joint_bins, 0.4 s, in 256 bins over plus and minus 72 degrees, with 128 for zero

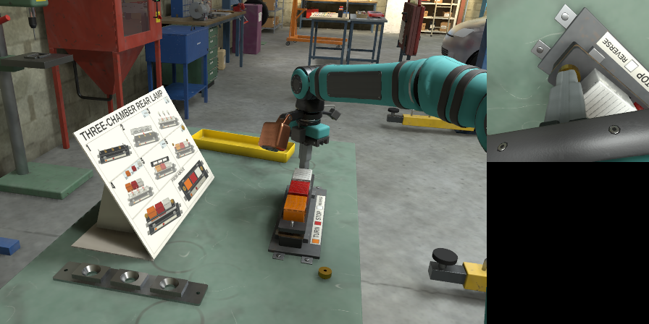R joints 75 7 95 0 78 -105, 234 -642 86, -1 -1 -100, -50 86 0, 0. Camera 604 386 546, -18 -90 -39, -98 18 3

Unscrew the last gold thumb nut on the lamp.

128 128 128 129 128 46 0
